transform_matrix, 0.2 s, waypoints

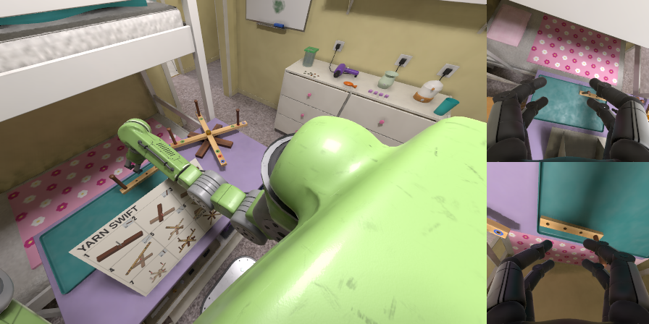R 723 -108 162, 45 13 -88, -33 94 -3, 47, tips 18 -31 147, 18 32 147, -18 31 147, -18 -31 147. L 723 192 481, 57 0 -82, 20 -97 14, 65, tips 18 40 146, 18 -41 146, -18 -41 147, -18 41 146. Base. Head -50 52. Camera 83 -58 745, 39 -47 -79, -77 -64 0
right matrix: -0.827 -0.332 0.453 0.723 -0.308 0.943 0.129 -0.108 -0.470 -0.032 -0.882 0.162; gripper: 0.047; thumb: 0.018 -0.031 0.147; index: 0.018 0.032 0.147; middle: -0.018 0.031 0.147; ring: -0.018 -0.031 0.147
left matrix: 0.795 0.203 0.571 0.723 0.249 -0.968 -0.003 0.192 0.552 0.145 -0.821 0.481; gripper: 0.065; thumb: 0.018 0.040 0.146; index: 0.018 -0.041 0.146; middle: -0.018 -0.041 0.147; ring: -0.018 0.041 0.146
base: 0.000 0.000 0.000
head: -0.876 0.908

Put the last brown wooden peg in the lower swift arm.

right matrix: -0.786 -0.492 0.373 0.747 -0.446 0.870 0.208 -0.008 -0.427 -0.003 -0.904 0.138
left matrix: 0.796 0.203 0.571 0.723 0.249 -0.968 -0.003 0.192 0.552 0.145 -0.821 0.481; index: 0.018 -0.040 0.146; ring: -0.018 0.040 0.146
base: 0.001 0.000 -0.001
